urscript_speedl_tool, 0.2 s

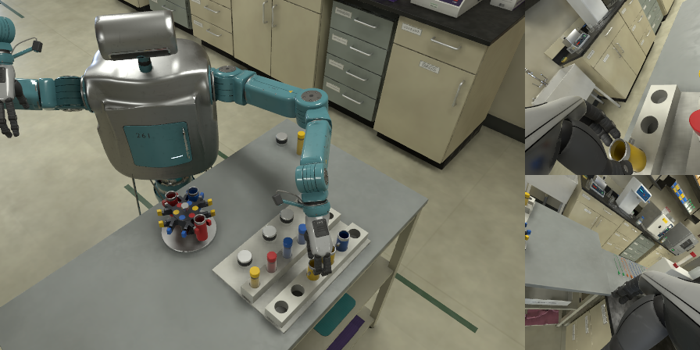R -629 694 911, 0 100 0, 11 0 -99, 96, tips 15 -12 123, 21 106 124, 4 106 125. L 135 921 621, 0 100 0, -28 0 96, 32, tips 15 -22 124, 21 -70 125, 4 -70 125. Base. Camera 1016, 0 70 71, 100 -1 0

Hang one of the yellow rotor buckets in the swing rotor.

speedl(in_tool([0.000, 0.000, 0.000, 0.00, 0.00, 0.00]), a=5) # right
rq_move(0) # right
set_thumb([0.000, 0.000, 0.000]) # right
set_index([0.000, 0.000, 0.000]) # right
set_middle([0.000, 0.000, 0.000]) # right
speedl(in_tool([0.000, -0.001, 0.013, 0.00, 0.00, 0.00]), a=5) # left
rq_move(188) # left
set_thumb([0.001, -0.009, 0.000]) # left
set_index([0.000, 0.013, 0.000]) # left
set_middle([0.000, 0.013, 0.000]) # left
set_base([0.000, 0.000, 0.00])
